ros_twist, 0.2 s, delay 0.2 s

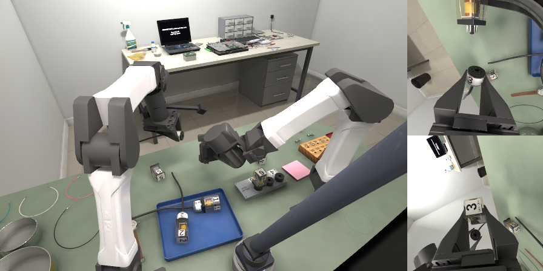R 349 -76 139, 94 7 -35, -35 14 -93, 34. L 397 40 165, 20 -16 -97, -77 58 -26, 31. Camera -203 212 611, 74 -33 -59, -42 -91 -2

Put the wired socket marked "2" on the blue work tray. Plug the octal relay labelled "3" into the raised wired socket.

right_twist: {linear: {x: 0.000, y: 0.000, z: 0.000}, angular: {x: 0.00, y: 0.00, z: 0.00}}
right_gripper: {position: 0.024}
left_twist: {linear: {x: -0.029, y: -0.018, z: -0.014}, angular: {x: -0.02, y: 0.07, z: 0.30}}
left_gripper: {position: 0.021}
